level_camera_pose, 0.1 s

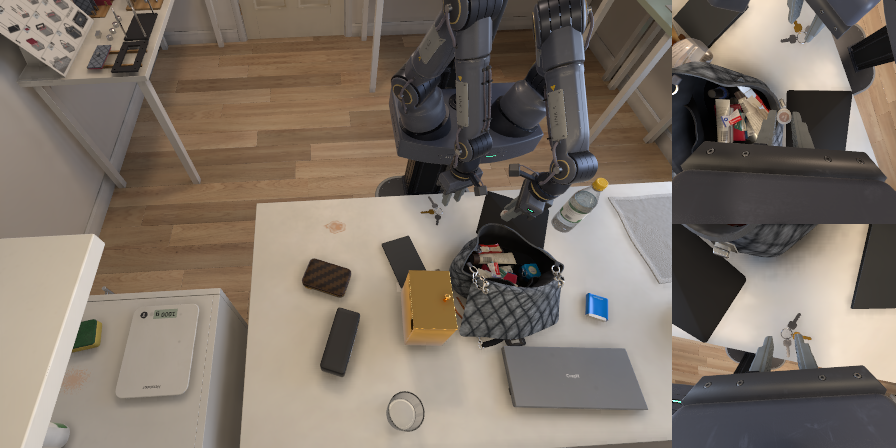R 332 898 636, 1 100 -2, -92 0 -38, 30. L 457 838 548, -23 97 12, 46 0 89, 21. Base. Camera 1746, -1 85 52, 100 1 0
R583724409501600498408500462030 L614709387477597512546500589021 B500500500

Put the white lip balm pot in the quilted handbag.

R578730418500600500408500462030 L611709380483597519574500567019
